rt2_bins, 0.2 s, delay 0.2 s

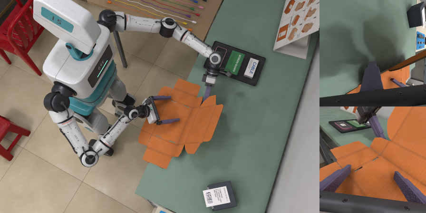R 486 58 880, 62 59 -51, 68 -73 -1, 128. L 636 153 893, 11 -71 -70, 11 -69 71, 0. Base. Camera 738 -504 2422, -19 33 -93, 91 42 -4

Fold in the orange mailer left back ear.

0 128 128 128 128 128 128 0 106 128 133 131 128 128 255 128 128 128
